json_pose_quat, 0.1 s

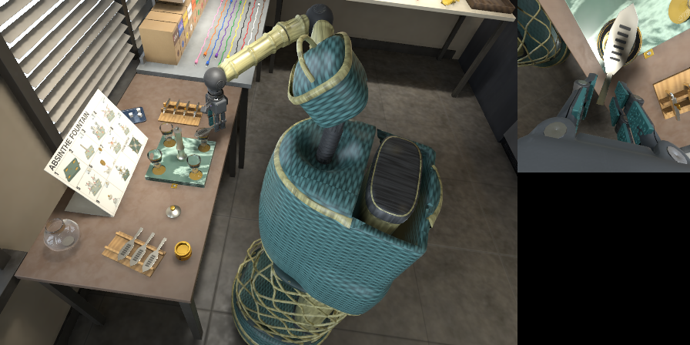R 541 -309 893, 0 0 -100, 88 -48 0, 34. Base. Camera 34 593 1869, 19 -59 -78, -92 -39 7
{"arm": {"position": [0.541, -0.309, 0.893], "rotation": [0.002, 0.860, 0.510, 0.000], "gripper": 0.034}, "base": [0.000, 0.000, 0.000]}

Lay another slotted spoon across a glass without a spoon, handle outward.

{"arm": {"position": [0.541, -0.309, 0.899]}}
